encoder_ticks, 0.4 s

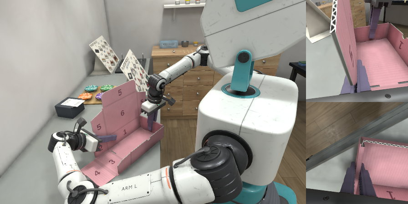R joints 102 31 -105 107 -93 77 -98, 467 -110 33, 19 -2 -98, 10 100 0, 10. L joints 66 33 -66 61 -51 73 -82, 559 64 52, -8 -88 -47, -100 10 -1, 3. Torso joints 303. Base. Camera -24 554 625, 51 -72 -48, -83 -56 -4
3214,2400,852,3267,991,2923,930,10,2796,2426,1301,2745,1462,2880,1112,3,303,0,0,2048

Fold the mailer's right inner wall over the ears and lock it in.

3199,2399,844,3258,985,2913,924,8,2799,2423,1300,2740,1463,2884,1113,0,302,0,0,2048
